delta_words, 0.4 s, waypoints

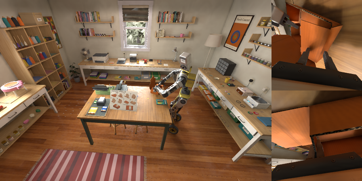R 431 1202 1906, -53 81 23, -39 1 -92, 2. L 340 1153 1699, -5 72 69, -34 64 -69, 45. Base. Camera 1234, 0 56 83, 100 0 0

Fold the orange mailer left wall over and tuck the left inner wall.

R right 3 down 10 tipaway 0 open 1 L left 2 down 9 away 6 tipnear 7 ccw 5 tipleft 11 B500500500
